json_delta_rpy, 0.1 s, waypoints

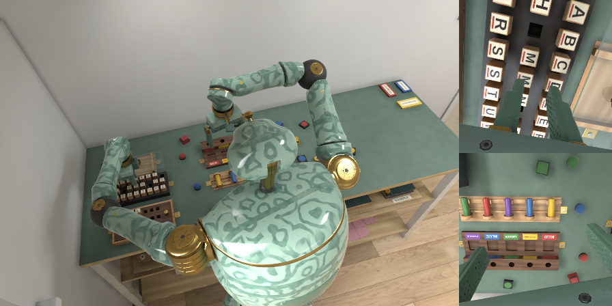R 411 -37 319, 0 0 -100, 0 100 0, 110. L 607 321 75, 0 0 -100, 97 -24 -1, 26. Base. Camera -276 251 1140, 58 -25 -77, -46 -88 -6

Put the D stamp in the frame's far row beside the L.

{"right": {"position": {"x": -0.6, "y": 0.0, "z": 0.4}}, "left": {"position": {"x": 14.6, "y": -2.7, "z": -2.0}, "rotation": {"roll": -0.2, "pitch": -0.2, "yaw": -0.1}}, "base": {"forward": 0.4, "left": -0.5, "turn_left": 0.0}}
